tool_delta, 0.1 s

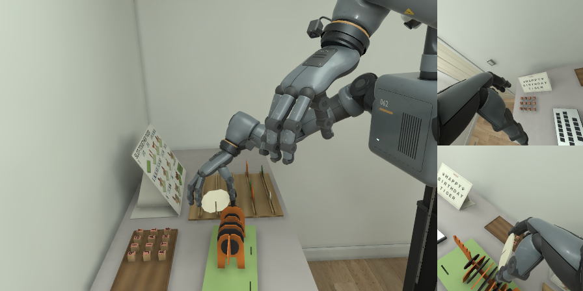R -31 472 863, 6 98 -19, -98 2 -19, 91, tips 16 -2 123, 28 96 125, 6 115 123, -18 111 119. L 114 169 478, 0 100 0, 83 0 56, 96, tips 17 13 122, 29 -106 123, 6 -107 125, -18 -107 121. Base. Camera 701, -2 34 94, 100 4 0

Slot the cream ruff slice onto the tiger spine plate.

R530493507496500519497t500502500i500498500m500500500r500500500 L500500500 B500500500
